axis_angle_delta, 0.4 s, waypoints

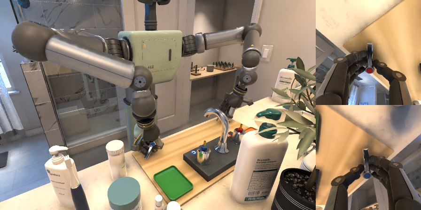R 395 -219 39, -24 19 -95, -79 -61 7, 11, tips 0 -19 145, 23 12 146, 0 9 147, -23 16 147. L 393 236 39, -25 -18 -95, 77 -63 -8, 12, tips 0 19 145, 23 -13 146, 0 -11 146, -23 -15 147. Base. Camera 863 -468 467, -77 48 -41, 53 85 -1

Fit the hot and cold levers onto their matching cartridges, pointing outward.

right position: 0.0 0.0 0.0; gripper: 0.0; thumb: 0.0 2.9 -1.4; index: 0.0 -1.7 -0.7; middle: 0.0 -1.4 -0.7; ring: 0.0 -1.6 -0.6
left position: 0.0 0.0 0.0; gripper: 1.1; thumb: 0.0 0.0 0.0; index: 0.0 0.7 0.0; middle: 0.0 0.1 0.0; ring: 0.0 0.0 0.0
base: 0.0 0.0 0.0
